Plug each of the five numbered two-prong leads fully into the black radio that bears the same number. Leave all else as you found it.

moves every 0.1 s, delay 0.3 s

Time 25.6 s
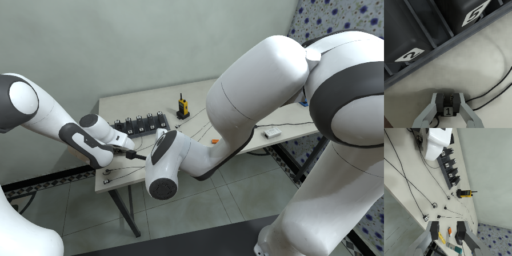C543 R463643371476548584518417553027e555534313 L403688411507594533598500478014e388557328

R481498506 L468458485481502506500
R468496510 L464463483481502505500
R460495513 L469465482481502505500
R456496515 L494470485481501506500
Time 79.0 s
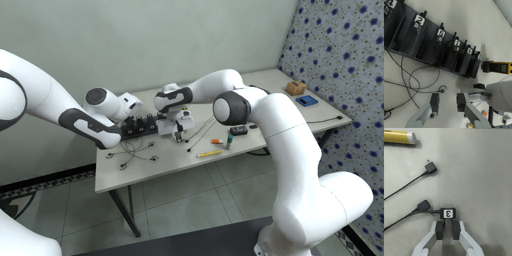C543 R479687429515585450405498468014e540589372 L423650425508583555568455558026e400544313

R508478502488514504500 L538488494502497497500
R509479502487514503500 L539490495502497497500
R511479503487514503500 L539492496503497496500
R512480503487514503500 L539493497503497496500
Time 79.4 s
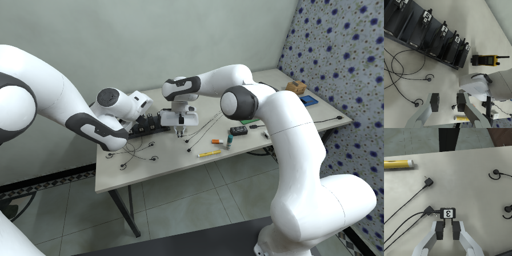C543 R481677429498577436401489490014e546587375 L438645421510580559562449560026e409541309

R511480503486513503500 L539493498502497496500
R511480503486512502500 L540494499502497496500e524505494
R513481503485512502500 L540496501503498497500
R514481503485512503500 L541497502503498497500
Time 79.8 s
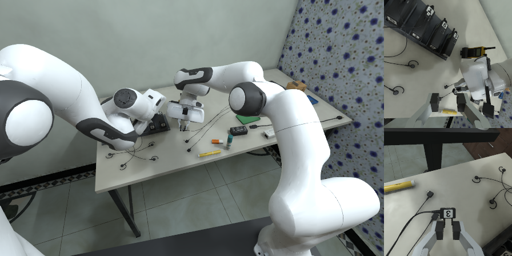C543 R486668430480563425402485514014e554586377 L456640420511577562556443560026e419542306

R513482504485512502500 L539498506503497496500
R513482504484511502500 L539501507503497495500
R514482504484510502500 L540503509503498495500
R515484505484510502500 L537504510503498496500
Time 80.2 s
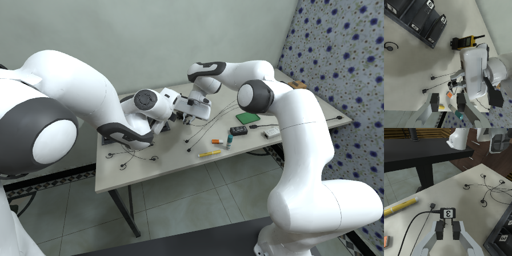C543 R491659432463546419407488535014e561587380 L473638420513574565550438561026e429544305

R512486504487508502500 L529504509502498497500
R509490502491505502500 L522504507502499498500
R503495501495502501500 L509503505
hold
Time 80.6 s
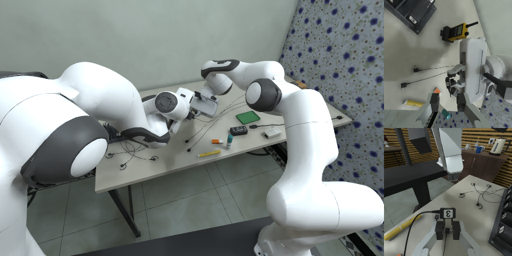C543 R497651433449525418414497552014e569588381 L490639424515571569542432560026e440551306

R500500500 L499499501500500499500
hold
hold
L499500500
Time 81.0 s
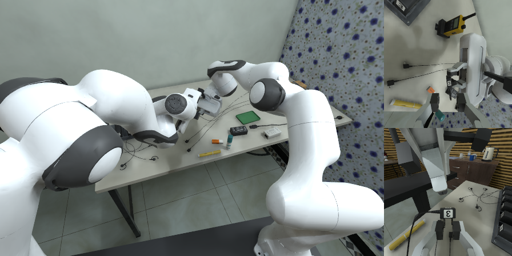C543 R499649434445517418417500556014e572589381 L496640426516569570541431560026e444554307

hold
hold
R500501500 L499500500
hold
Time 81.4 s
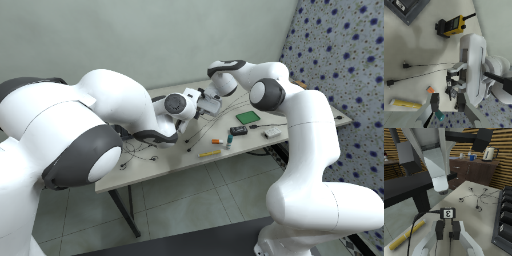C543 R499649434445517418417500556014e572589381 L496640426516570570540431560026e443554308

hold
hold
L501504505499497498500
L503508509497494495500
R500500500 L503511511497494495500
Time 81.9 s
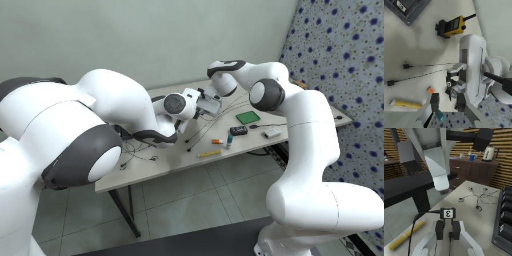C543 R499649434445517418417500556014e571589381 L496640426516570570540431560026e443554308

L502509511498496496500
L502508508
L501506506500499500474
L501504502500500500500
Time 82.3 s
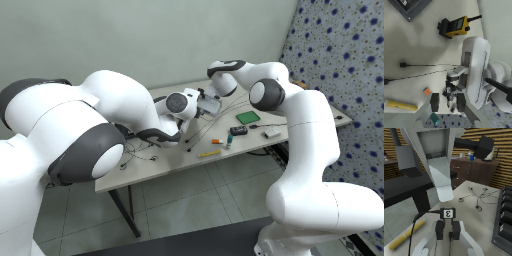C543 R499649434445517418417500556014e572589381 L497643430515571569532430564026e444557311

hold
R499500500
L500501500
R500500500
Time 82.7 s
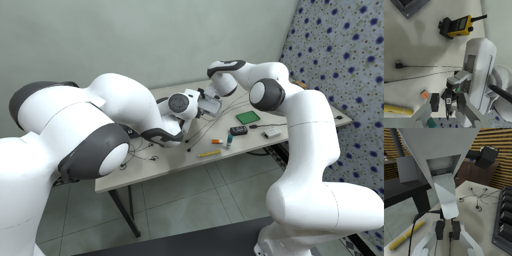C543 R499649434445517418417500556014e571589381 L497646432515571568530431566026e444559314

hold
L500500500
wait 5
L501501500
hold
hold
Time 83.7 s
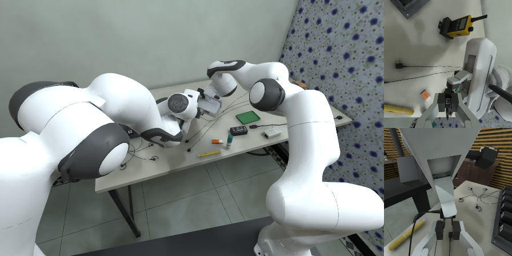C543 R499649434445517418417500556013e571589381 L497646432515571568530431566008e444559314

hold
R500500500500500500517
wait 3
R499499500
hold
R503500502 L497497499500501501500
R509499507 L492492496498503504500
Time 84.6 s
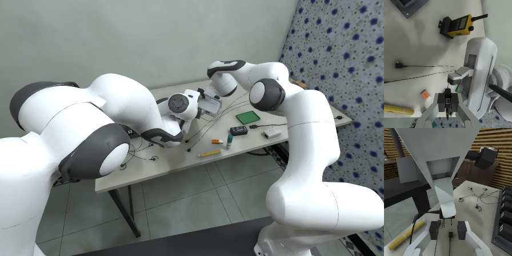C543 R499649434445518418417500556030e572589381 L497646432515571568530431566008e444560314

R517497509 L484491499496505508500
R526496506 L474495508495507511500
R532496501 L468501515493509512500
R534497495 L468504520493510512500
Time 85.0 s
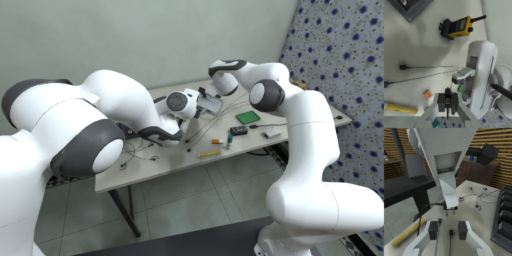C543 R501648436445518418417500556030e572590382 L495644431514573567535433566008e442558314

R529497491 L470507521493511511500
R522498492 L471510522493511511500
R512499494 L471511523493511511500
R505500497 L473512523492511511500
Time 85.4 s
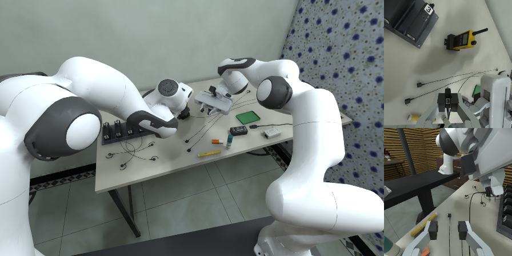C543 R513647436445517418417500556030e578587381 L483645437509580559554447565008e430555320

L473514523492511510500
L473514524493511509500
R500500500 L474516523493511509500
L475516522492512509500
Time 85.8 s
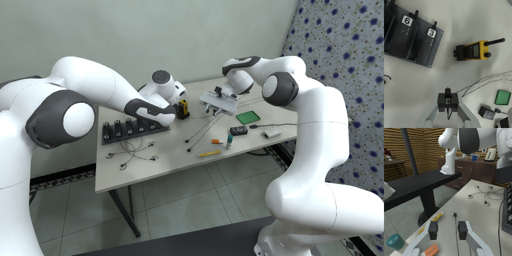C543 R520646433445518418417500556030e581582379 L469650448502589546575468558008e421560329

L476519521492512509500
L477521521492512508500
L483521517493510507500
L489519511494508505500
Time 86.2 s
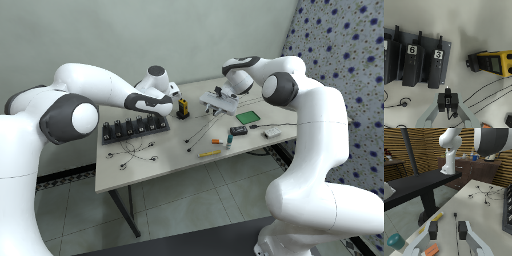C543 R520646433445518418417500556030e581582379 L458658458497594534588486546008e416570337

L495513505497505503500
hold
L500500500500500501500
hold
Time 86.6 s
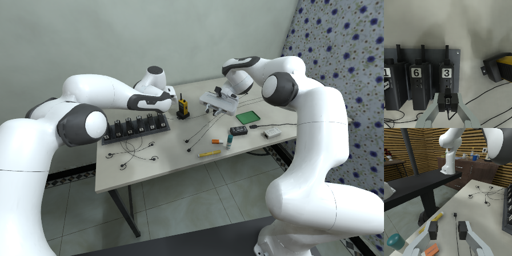C543 R520646433445518418417500556030e580582379 L451666464493597525594498534008e415583344

hold
hold
L500500500
R501500500
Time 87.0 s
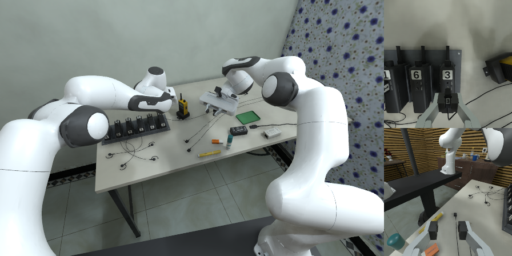C543 R520646433445517418417500556030e581582379 L451667464491597524595500533008e415585344

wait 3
L500503500500500499500
L499506500500500498500
L499507500
L499505500
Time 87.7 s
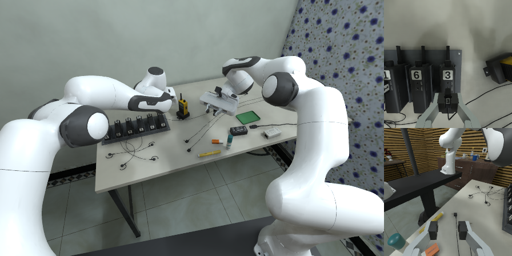C543 R520646433445517418417500556030e581582379 L451667464491597524594500533008e415585344

L501505499
L500505500
L500504500
L499504500
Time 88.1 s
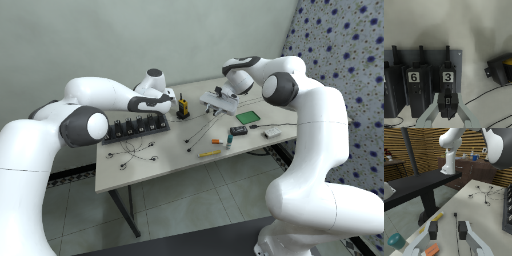C543 R520646433445518418417500556030e581582379 L450669464493597524594499533008e415586345

hold
hold
hold
L500505500
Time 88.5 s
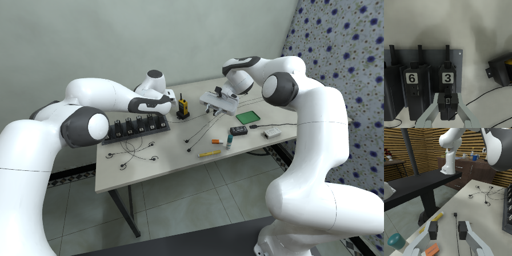C543 R520646433445518418417500556030e581582379 L450671464493597524594498533008e415587345

L500508500
L500511500
L500512500
R500500501 L500514500
L500514499
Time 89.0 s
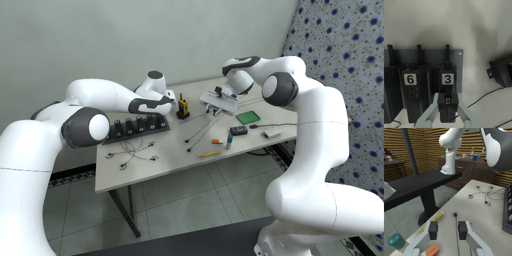C543 R520646433445518418417500556030e581582379 L451672464493597524594499533008e415587345

L500509500
L500503500
L500502500
hold
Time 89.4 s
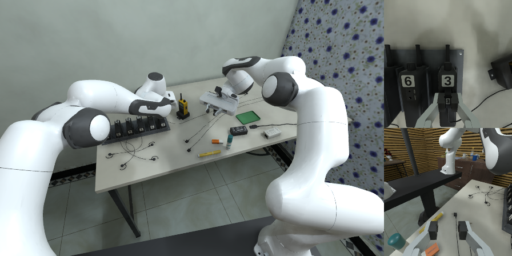C543 R520646434445518418417500556030e581582380 L451673464493597525594499533008e415588346

hold
L500500500
L500499500
hold
hold
L500499500500500500518
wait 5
L499495499
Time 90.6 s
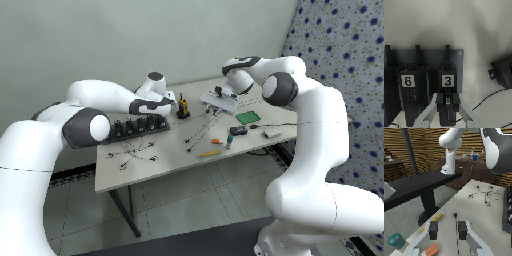C543 R520646434445517418417500556030e581582379 L451673464493597525595499533023e415588346

L499485499
L498472496
L496463491
L493458485
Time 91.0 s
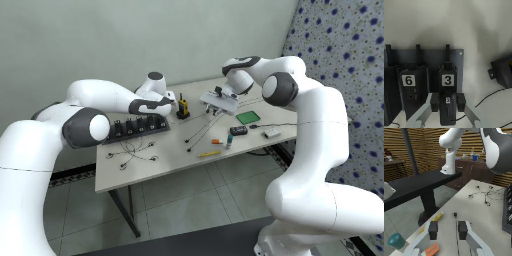C543 R520646434445517418417500556030e581582379 L450673464493597524595499533026e415587345

L491458481
L490465480
L491475483e496474483
L495486489
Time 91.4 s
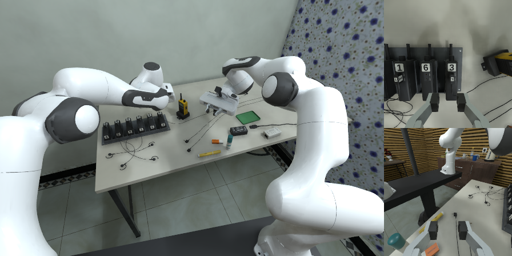C543 R520646434445517418417500556030e581582379 L449658460493597525595499533026e412575341

L498494495
L499500499
hold
hold
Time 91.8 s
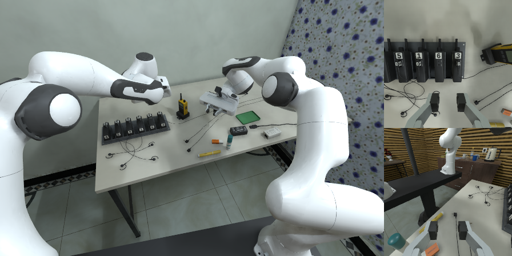C543 R520646434445517418417500556030e581582379 L445646454493597525594498533026e410563333

hold
hold
hold
hold
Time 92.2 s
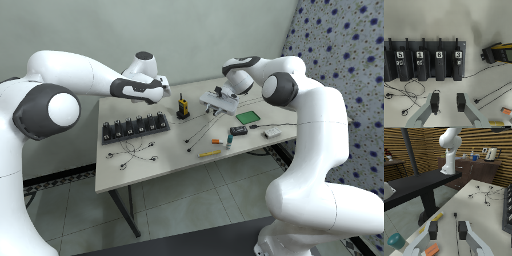C543 R520646434445517418417500556030e581582379 L445645453493597525594499533026e410562333

hold
hold
hold
hold
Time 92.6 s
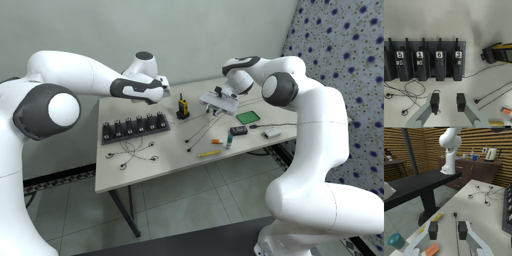C543 R520646434445517418417500556030e581582379 L445646453493597524594499533026e410563333

hold
hold
hold
hold
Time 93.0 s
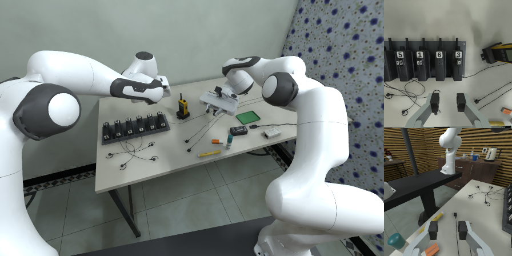C543 R520646434445517418417500556030e581582379 L445646453493597524594499533026e410563333

done
